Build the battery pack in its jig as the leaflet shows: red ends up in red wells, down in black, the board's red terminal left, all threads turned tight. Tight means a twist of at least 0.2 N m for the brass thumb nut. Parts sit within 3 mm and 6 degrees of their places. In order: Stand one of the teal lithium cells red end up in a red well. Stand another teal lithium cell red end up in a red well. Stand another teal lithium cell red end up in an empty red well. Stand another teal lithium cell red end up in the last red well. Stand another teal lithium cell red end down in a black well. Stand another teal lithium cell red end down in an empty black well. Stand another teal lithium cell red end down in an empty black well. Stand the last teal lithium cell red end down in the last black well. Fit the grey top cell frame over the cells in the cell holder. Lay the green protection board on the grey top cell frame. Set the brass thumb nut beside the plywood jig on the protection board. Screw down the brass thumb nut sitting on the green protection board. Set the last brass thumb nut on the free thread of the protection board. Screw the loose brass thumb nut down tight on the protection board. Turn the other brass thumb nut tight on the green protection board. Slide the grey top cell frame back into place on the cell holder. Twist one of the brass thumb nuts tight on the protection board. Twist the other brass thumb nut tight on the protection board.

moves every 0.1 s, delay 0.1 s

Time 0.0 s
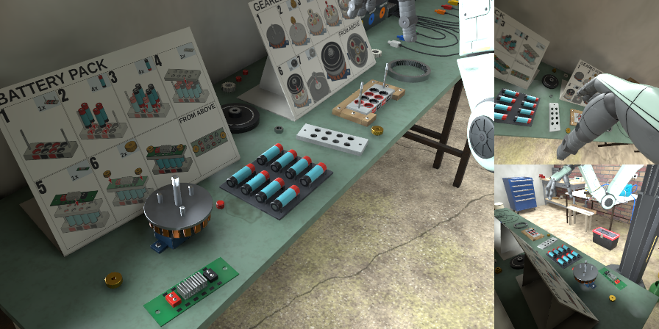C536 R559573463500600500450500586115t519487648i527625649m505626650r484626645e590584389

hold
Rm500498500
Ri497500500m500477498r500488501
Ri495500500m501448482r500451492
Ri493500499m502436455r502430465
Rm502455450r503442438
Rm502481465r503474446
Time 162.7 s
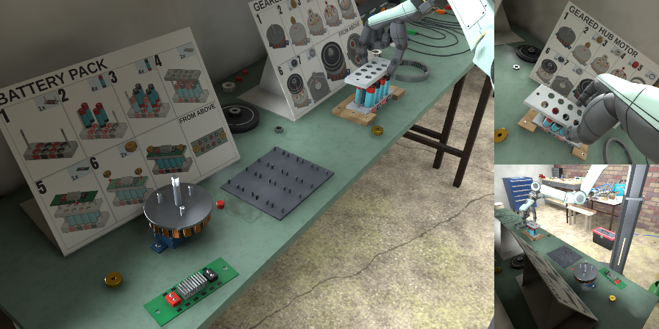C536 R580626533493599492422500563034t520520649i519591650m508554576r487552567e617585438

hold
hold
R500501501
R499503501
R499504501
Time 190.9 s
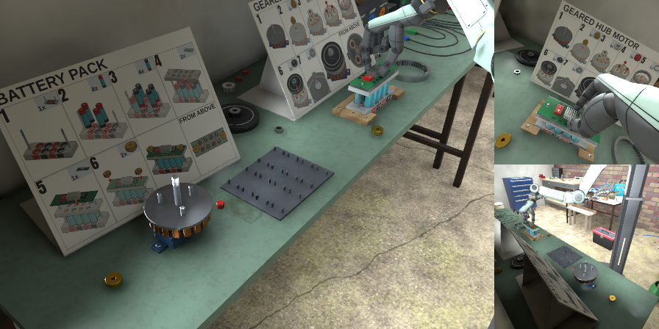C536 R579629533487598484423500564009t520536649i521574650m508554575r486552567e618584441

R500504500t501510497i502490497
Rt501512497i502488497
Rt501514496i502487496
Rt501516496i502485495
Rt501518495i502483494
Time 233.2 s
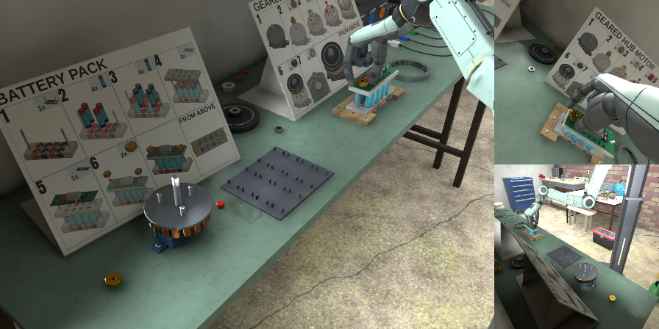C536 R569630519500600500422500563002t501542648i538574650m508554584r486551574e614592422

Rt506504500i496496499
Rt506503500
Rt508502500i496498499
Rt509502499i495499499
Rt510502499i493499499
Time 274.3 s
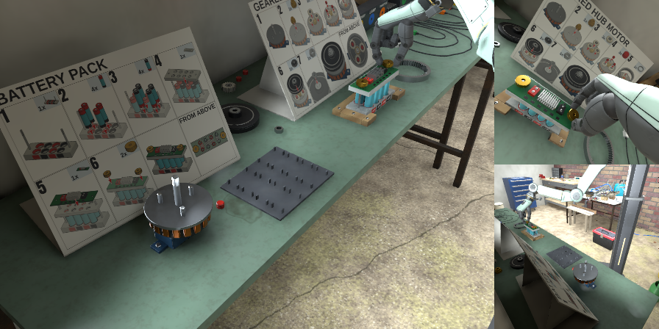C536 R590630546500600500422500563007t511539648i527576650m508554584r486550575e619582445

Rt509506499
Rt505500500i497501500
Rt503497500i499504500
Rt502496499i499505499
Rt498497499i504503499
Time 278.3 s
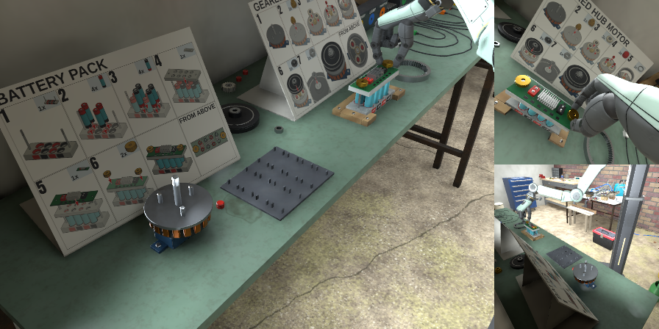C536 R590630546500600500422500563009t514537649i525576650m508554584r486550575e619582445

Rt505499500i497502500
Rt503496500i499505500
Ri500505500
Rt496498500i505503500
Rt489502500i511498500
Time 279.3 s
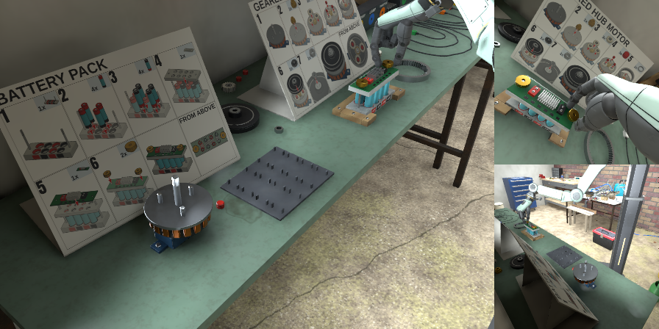C536 R590630545500600500422500563002t502542649i539573650m508554584r486550575e619582445

Rt506504500i495495499
Rt506503500
Rt507502499i496497498
Rt508502499i495498498
Rt509502499i494498498
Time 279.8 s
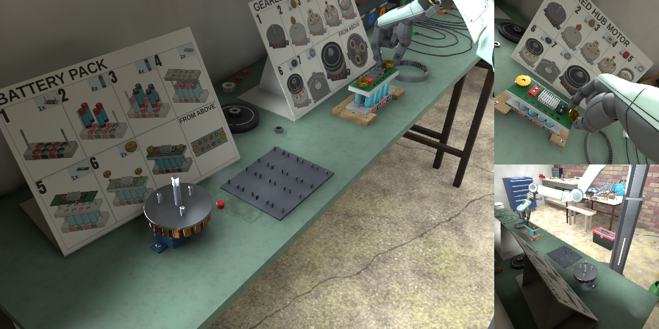C536 R590630545500600500422500563002t505543648i534572650m508554584r486550575e619582445

Rt510502499i493498498
Rt511503499i493497499
Rt510504499i493496499
Rt510505499i495495499
Rt505500500i496501500
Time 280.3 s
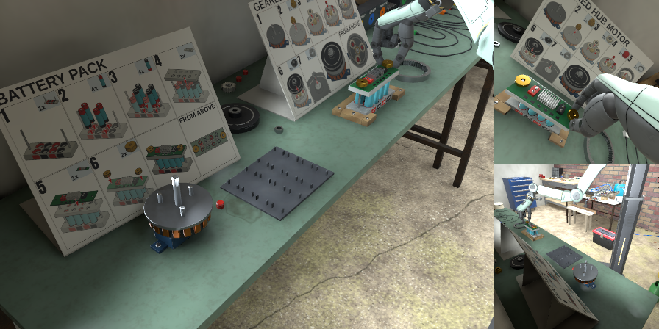C536 R590630546500600500422500563009t515537649i523577650m508554584r486550575e619582445

Rt503498500i498503500
Rt502496499i500505499
Rt499497499i503504499
Rt492500500i509501500
Rt486505500i514496500
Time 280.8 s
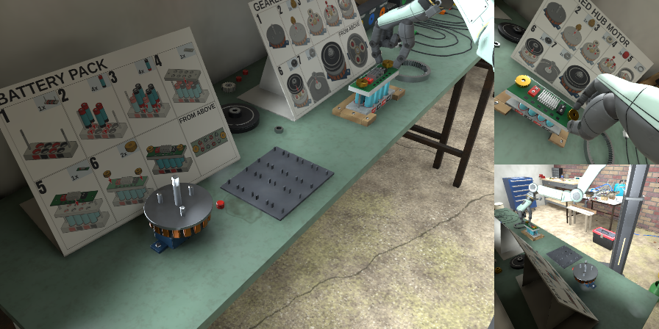C536 R590630545500600500422500563016t518533648i523582649m508554584r486550575e619582445

Rt484508500i514492500
Rt490509500i508492500
Rt498508500i501492500
Rt505508499i497492499
Rt507507499i496493498
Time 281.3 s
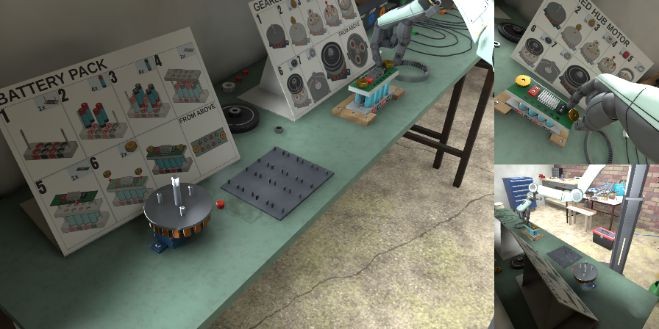C536 R590630545500600500422500563000t502543649i537571650m508554584r486550575e619582445

Rt506503500i496496499
Rt506502500i496497499
Rt507502500i495498499
Rt509501499i495498498
Rt510502499i494498498
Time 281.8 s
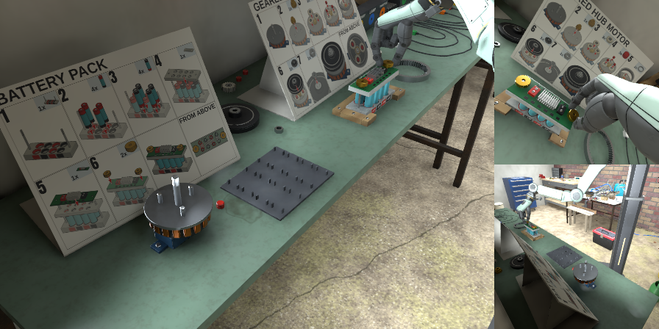C536 R590630545500600500422500563002t506542649i533573650m508554584r486550575e619582445

Rt511502499i493497499
Rt511503499i493497499
Rt510505499i494496499
Rt508506498
Rt504499500i497502500
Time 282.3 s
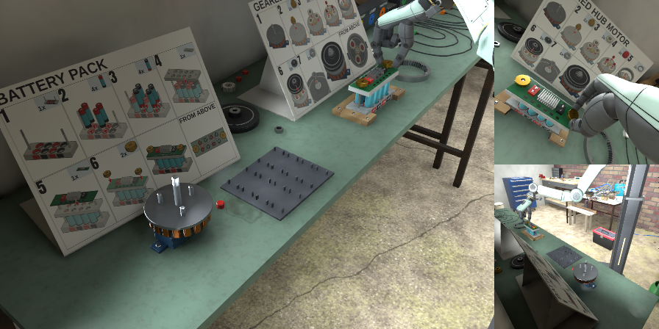C536 R590630546500600500422500563010t516537649i522577650m508554584r486550575e619582445

Rt503496500i499505500
Rt501496500i501505500
Rt495498500i506502500
Rt487503500i512498500
Rt484507500i515493500
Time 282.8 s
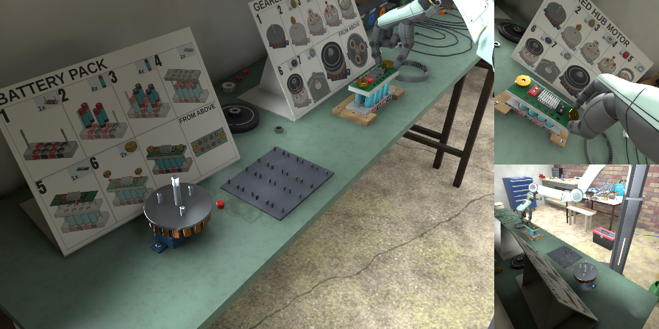C536 R590630545500600500422500563016t516533649i525581650m508554584r486550575e619582445

Rt488509499i511492499
Rt496509499i505492499
Rt502508499i498493499
Rt506508500i495493499
Rt506504500
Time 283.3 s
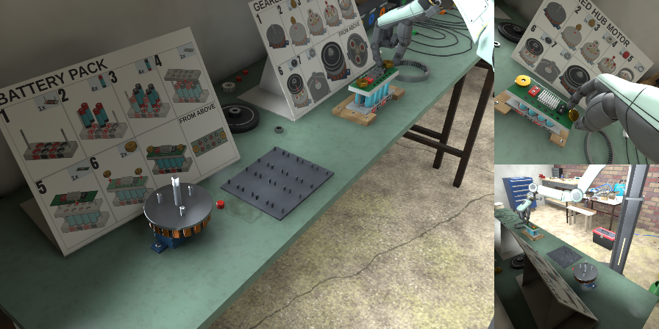C536 R590630545500600500422500563000t503544648i537571650m508554584r486550575e619582445

Rt506503500i497496499
Rt507502500i496497499
Rt508501500i495498499
Rt510501499i494498498
Rt511502498i493498498
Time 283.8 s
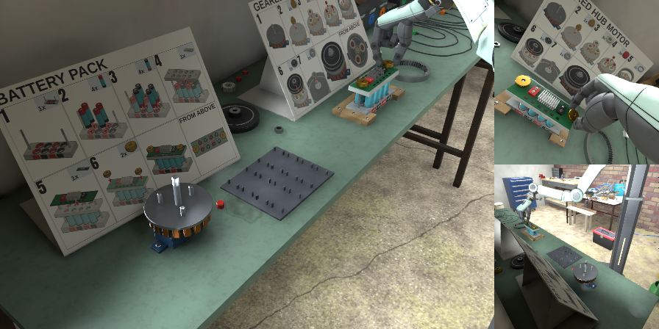C536 R590630546500600500422500563004t507541649i532573650m508554584r486550575e619582445

Rt511503498i493497498
Rt510504499i493496499
R500500499t509505499
Rt505500500i497501500
Rt503497500i499504500
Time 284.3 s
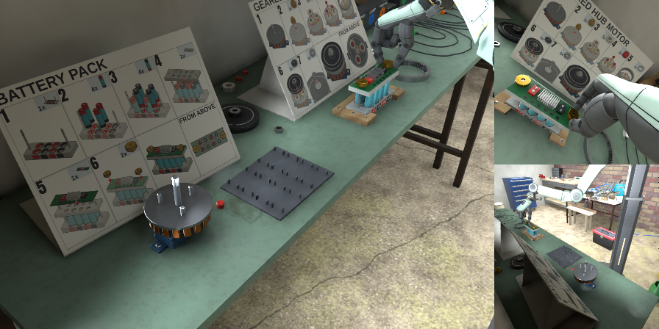C536 R590630546500600501422500563010t517537649i521577650m508554584r486550575e619582445

Rt502496500i500505500
Rt498497500i504503500
Rt490501500i510499500
Rt484505500i514495500
Rt485509500i513492500
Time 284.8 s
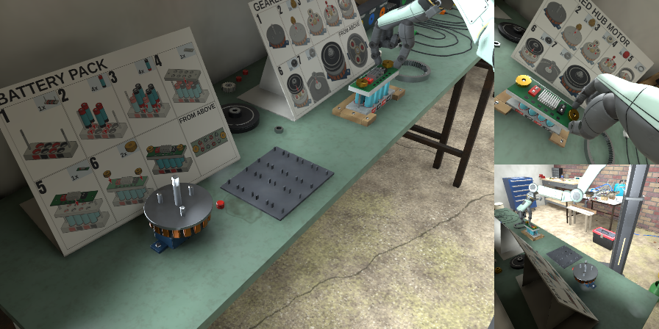C536 R590630545500600500422500563015t512534649i528581650m508554584r486550575e619582445

Rt492509499i507492499
Rt500508499i500492499
Rt506508500i496493499
Rt506507500i495493499
Rt506503500i496496499
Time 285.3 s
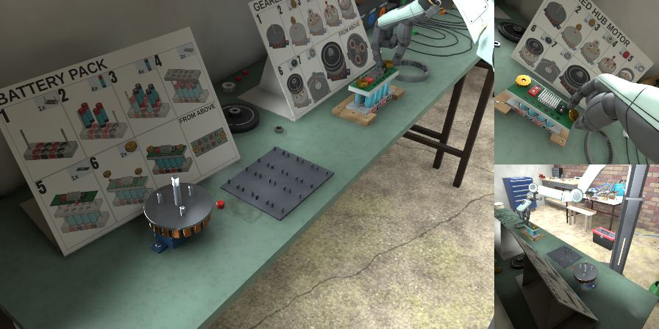C536 R590630545500600500422500563000t503545648i536571650m508554584r486550575e619582445

Rt506502500i496497499
Rt508501499i496497498
Rt509501499i494498498
Rt510502499i493498498
Rt511503499i493497499
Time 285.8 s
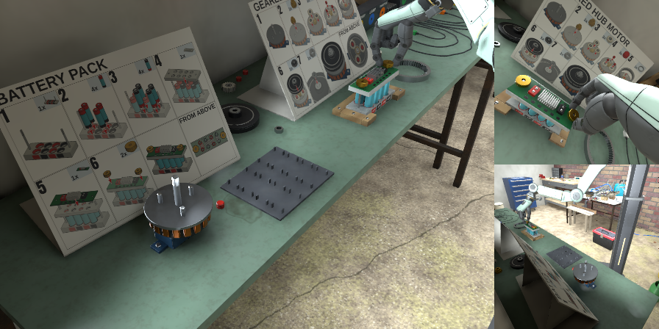C536 R590630545500600500422500563005t508541648i530574650m508554584r486550575e619582445

Rt511504499i494496499
Rt510505498i495495498
hold
Rt504498500i498502500
Rt502496500i499505500
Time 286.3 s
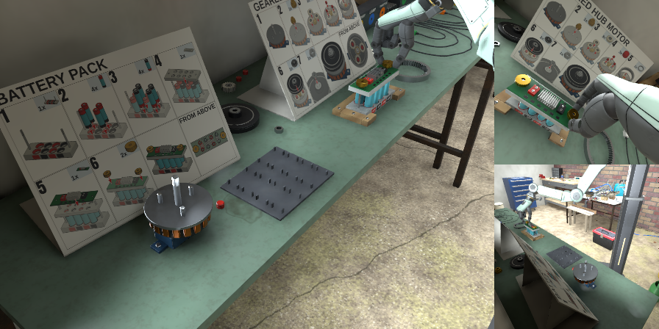C536 R590630546500600500422500563010t518537648i521577650m508554584r486550575e619582445

Rt500496500i501505500
Rt493499500i507502500
Rt486504500i513497500
Rt484508500i515492500
Rt489509500i510492500
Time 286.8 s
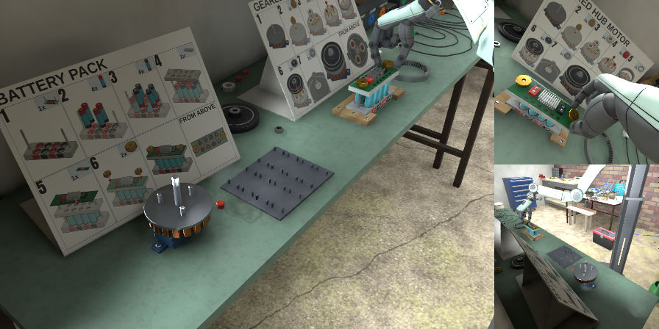C536 R590630545500600500422500563013t508535649i531580650m508554584r486550575e619582445

Rt497508499i503492499
Rt504508499i497493499
Rt507507499i496493499
Rt506503500i496495499
Rt506502500i496496499
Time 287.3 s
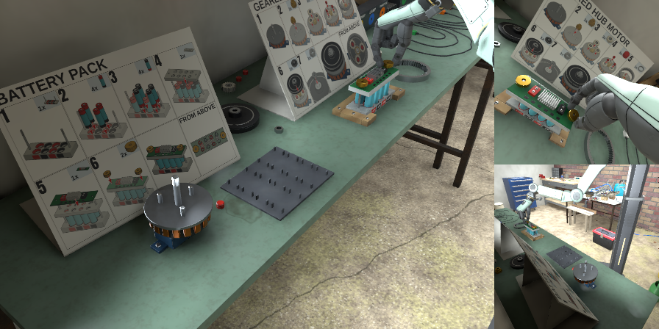C536 R590630545500600500422500563000t504545648i536571650m508554584r486550575e619582445

Rt507502500i496497499
Rt509501499i495498498
Rt510502499i494498498
Rt511502499i493498498
Rt511503499i493497499
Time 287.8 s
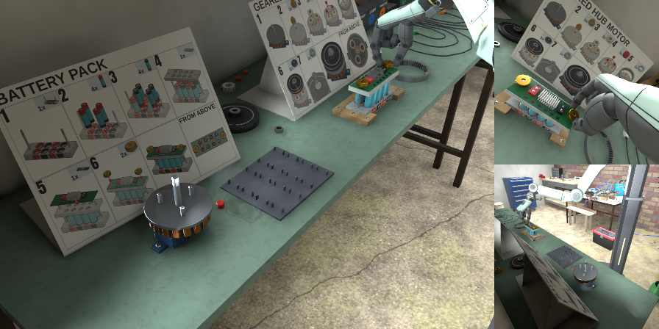C536 R590630546500600500422500563005t508541648i531574650m508554584r486550575e619582445

Rt510504499i493496499
Rt509505499
Rt504499500i497501500
Rt503496500i499504500
Rt501496500i500505500
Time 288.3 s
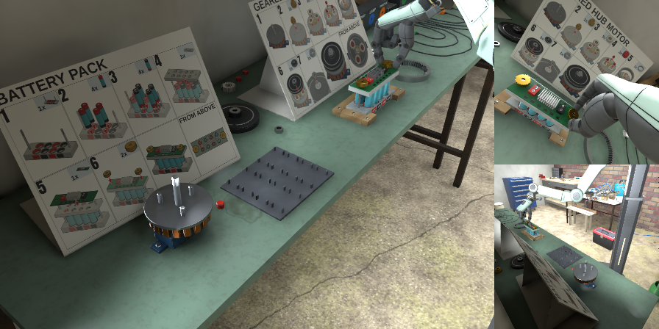C536 R590630546500600500422500563011t518536649i521578650m508554584r486550575e619582445

Rt496498500i505503500
Rt488502500i511499500
Rt484506500i515494500
Rt487509499i513492499
Rt494509499i506492499
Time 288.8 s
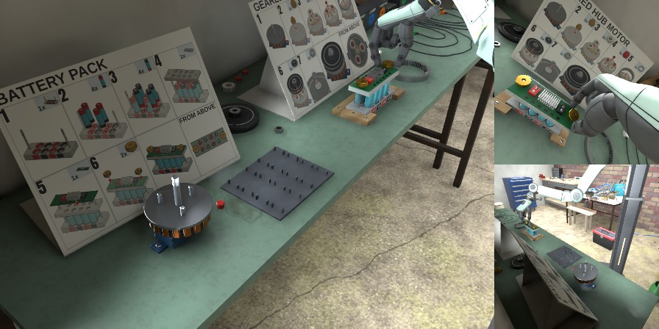C536 R590630545500600500422500563011t505536649i535578650m508554584r486550575e619582445

Rt502508499i499492499
Rt506508500i496492499
Rt507504500i496495499
Ri496496499
Rt506502500i495497499
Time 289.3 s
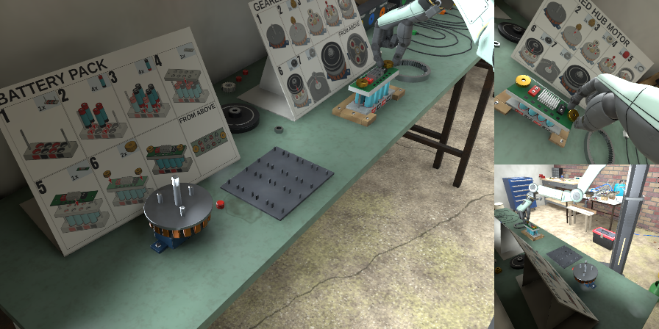C536 R590630545500600500422500563000t504544648i536571650m508554584r486550575e619582445

Rt508502500i495498499
Rt509502499i494498498
Rt511502499i494498498
Rt511503498i493497498
Rt511504499i494496499
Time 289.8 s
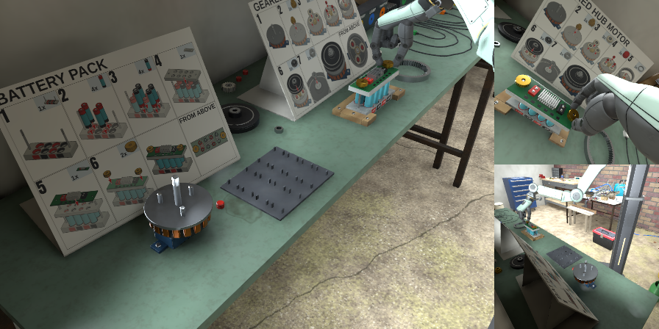C536 R590630546500600500422500563007t511539648i528576650m508554584r486550575e619582445

Rt509505499i494495499
Rt505499500i496501500
Rt503497500i498503500
Rt503496500i500505500
Rt499497500i503504500
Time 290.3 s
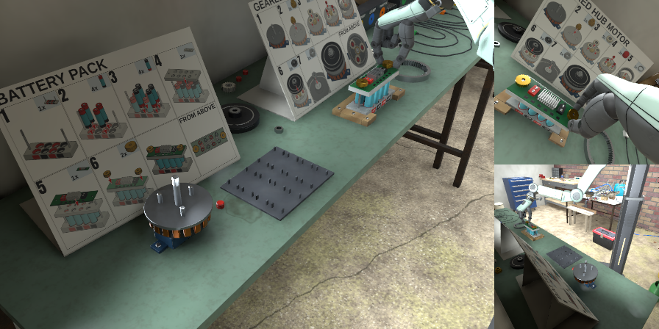C536 R590630545500600500422500563013t518535649i521579650m508554584r486550575e619582445

Rt492500500i509500500
Rt485505500i514495500
Rt484509500i514492500
Rt490509499i508492499
Rt499508499i501493499
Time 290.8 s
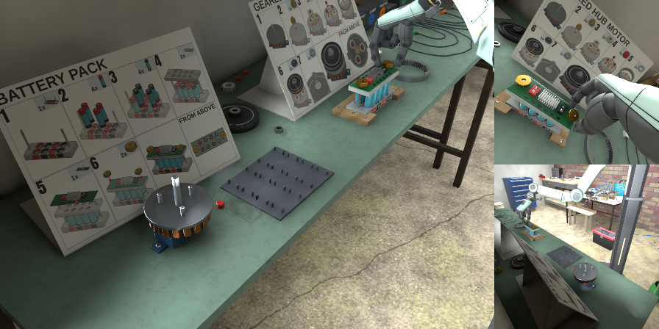C536 R590630545500600500422500563007t502539649i537576650m508554584r486550575e619582445

Rt505508499i497493499
Rt507507500i496493499
Rt506503500i496496499
Rt506502500
Rt507502499i495497498
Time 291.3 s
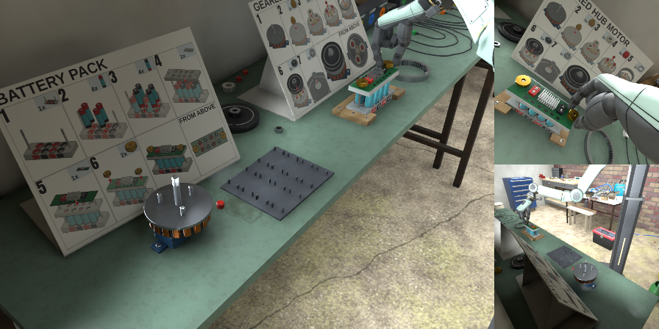C536 R590630545500600500422500563000t505544649i535571650m508554584r486550575e619582445

Rt508501499i494498498
Rt510502499i493498499
Rt511502499i493497499
Rt511503499i493496499
Rt510505498i494495498
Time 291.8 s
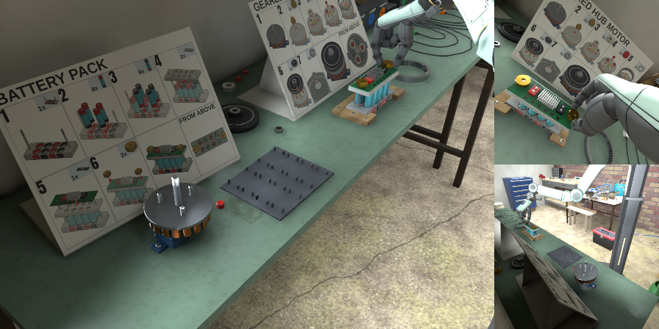C536 R590630546500600500422500563008t512538648i526576650m508554584r486550575e619582445

Rt508506498
Rt504499500i498502500
Rt503496500i500505500
Rt501496500i501505500
Rt494498500i506503500
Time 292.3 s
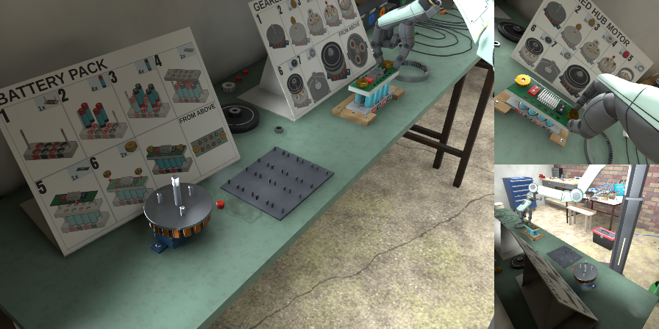C536 R590630545500600500422500563014t519534648i521580650m508554584r486550575e619582445

Rt487503500i512498500
Rt484508500i515493500
Rt488509500i511491500
R500500500t495508499i504492499
Rt502508499i498493499
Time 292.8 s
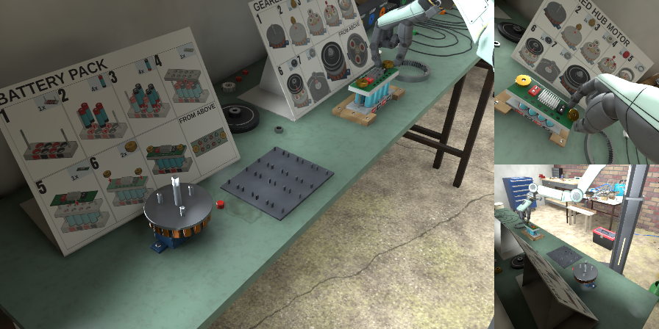C536 R590630545500600500422500563005t502540649i538574650m508554584r486550575e619582445

Rt506508500i495493499
Rt507504500
Ri497496499
Rt507502499i496497498
Rt508501499i495498498
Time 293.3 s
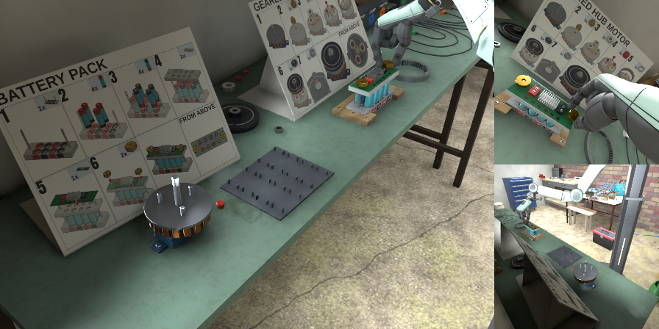C536 R590630545500600500422500563000t504544648i535571650m508554584r486550575e619582445

Rt510501499i494498498
Rt511502499i493498498
Rt511503499i493497499
Rt511504499i494496499
Ri495495499
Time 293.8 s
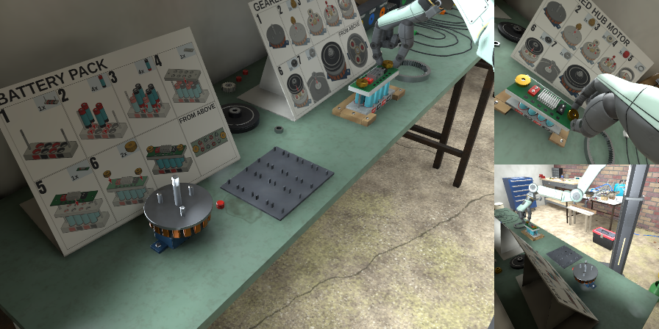C536 R590630546500600500422500563009t514538648i525577650m508554584r486550575e619582445

Rt505499500i497501500
Rt503497500i499504500
Rt502496500i500505500
Rt498498500i504503500
Rt490501500i510500500
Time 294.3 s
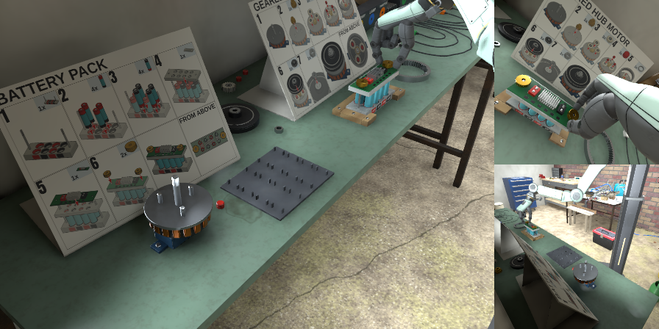C536 R590630545500600500422500563015t519533649i521581650m508554584r486550575e619582445

Rt484506500i514495500
Rt485509500i514492500
Rt492509499i507492499
Rt500508499i500492499
Rt506508499i496492499
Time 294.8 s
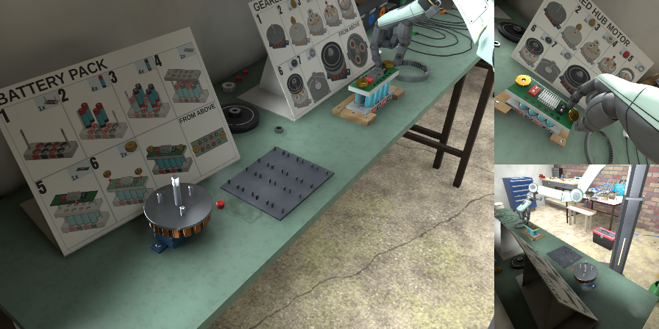C536 R590630545500600500422500563003t501542648i538573650m508554584r486550575e619582445

Rt506506500i495493499
Rt506503500i496496499
Rt506502500i496497499
Rt508501499i496498498
Rt509501499i494498498
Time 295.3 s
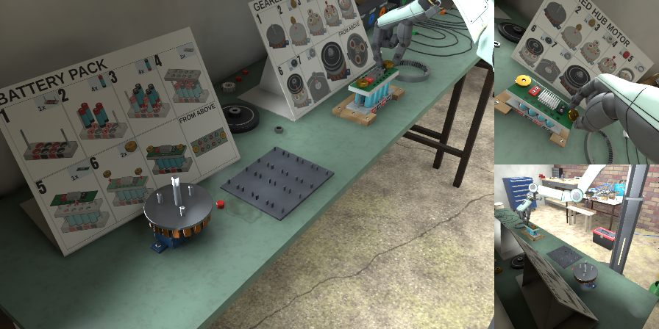C536 R590630545500600500422500563001t505543648i534572650m508554584r486550575e619582445

Rt510502499i493498498
Rt511502499i493497499
Rt511504499i494496499
Rt510505499i495495499
hold
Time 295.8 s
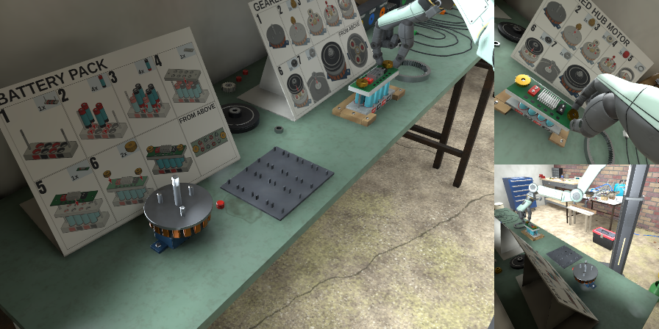C536 R590630546500600500422500563009t515537649i524577650m508554584r486550575e619582445

Rt504498500i498503500
Rt503495500i499505500
Rt500496499i501505499
Rt493499500i507502500
Rt486504500i513497500
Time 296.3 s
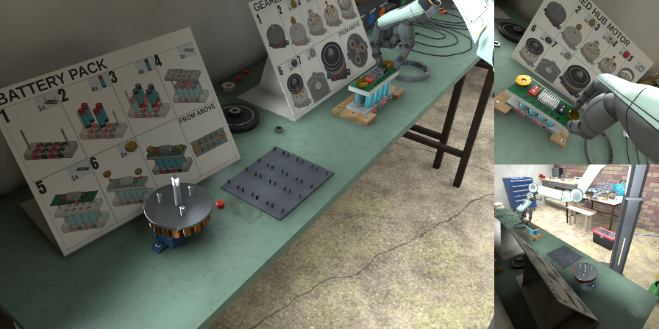C536 R590630545500600500422500563016t518533648i522582650m508554584r486550575e619582445

Rt484508500i515492500
Rt489509500i510491500
Rt497508499i503492499
Rt504508499i497493499
Rt507508499i495493498
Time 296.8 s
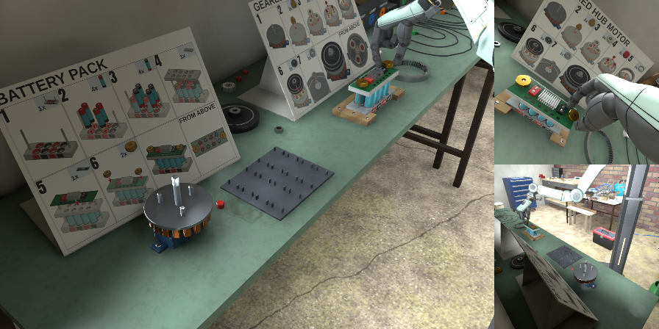C536 R590630545500600500422500563001t502543648i538572650m508554584r486550575e619582445

Rt506504500i496496499
Rt506503500
Rt507502500i496497499
Rt509501500i495498499
Rt510501499i493498498
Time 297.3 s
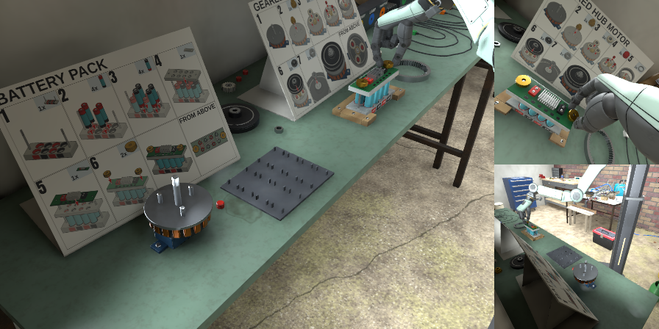C536 R590630545500600500422500563001t505543648i534572650m508554584r486550575e619582445

Rt511502499i493498498
Rt511503498i493497498
Rt511504499i494496499
Ri496495499
Rt505499500i497501500
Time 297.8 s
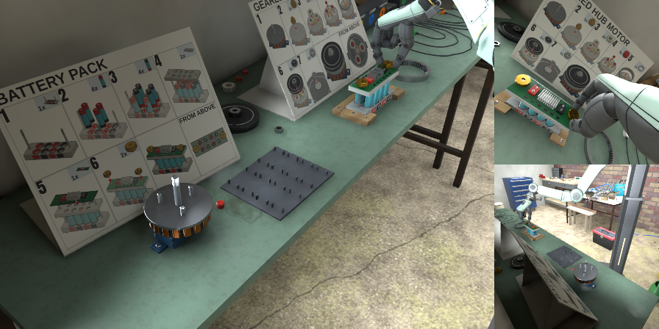C536 R590630546500600500422500563010t516537649i522577650m508554584r486550575e619582445

Rt503496500i499504500
Rt502496500i500505500
Rt496498500i505503500
Rt488502500i511499500
Rt484507500i515494500
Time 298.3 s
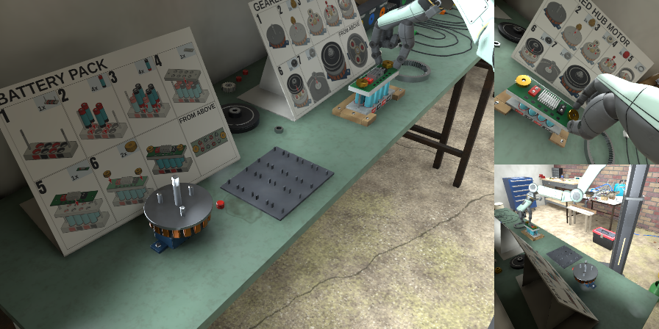C536 R590630545500600500422500563016t517533649i524582650m508554584r486550575e619582445

Rt486509500i513492500
Rt494509499i506492499
Rt502508499i499492499
Rt506508499i495492499
Rt506504500
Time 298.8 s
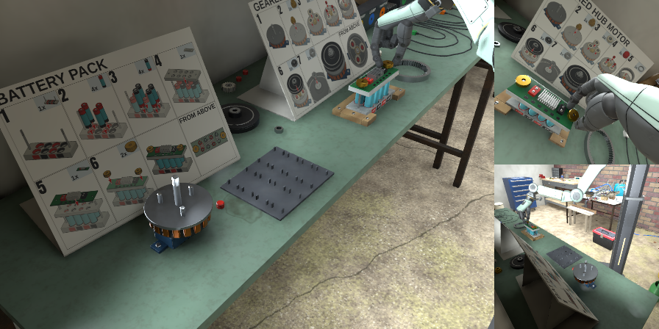C536 R590630545501600500422500563000t503544648i537571650m508554584r486550575e619582445

Rt506503500i496496499
Rt507502500i496497499
Rt508501499i495498498
Rt509501499i494498498
Rt510502499i493498498
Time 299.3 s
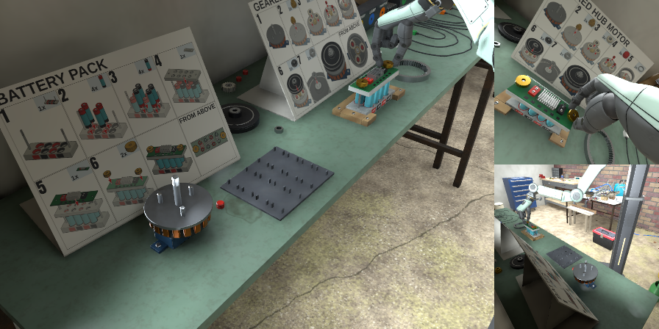C536 R590630545500600500422500563003t507541648i532573650m508554584r486550575e619582445

R500500500t511503499i493497499
Rt511504499i493496499
Rt510505499i495495499
Rt505500500i496501500
Rt503498500i498503500
